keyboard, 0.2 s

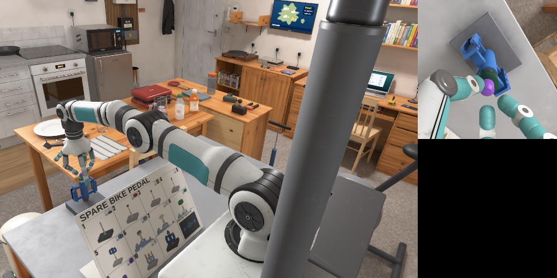R -458 674 930, 0 100 0, 62 0 78, 23, tips 0 -19 147, 112 -36 129, 11 16 147, -12 16 147, -109 -35 133. Base. Camera 1721, 3 47 88, 100 -7 0

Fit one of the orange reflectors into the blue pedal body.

> r1
